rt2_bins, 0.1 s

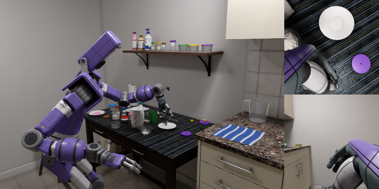R 321 -489 151, 81 -13 -58, 24 -82 52, 35, tips 15 22 124, 24 72 125, 6 72 125, -10 40 66. L 636 148 168, 56 -51 -65, 28 -62 73, 0, tips 16 -40 124, 24 -52 125, 6 -52 125, -10 -43 56. Base. Camera 249 -1396 710, 11 97 -23, 99 -12 -2

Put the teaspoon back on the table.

0 128 128 128 128 128 128 161 128 128 128 128 128 128 128 128 128 128 128 128 132 125 111 124 137 137 255 128 128 128 128 128 128 128 128 128 128 128 128 128 128 128
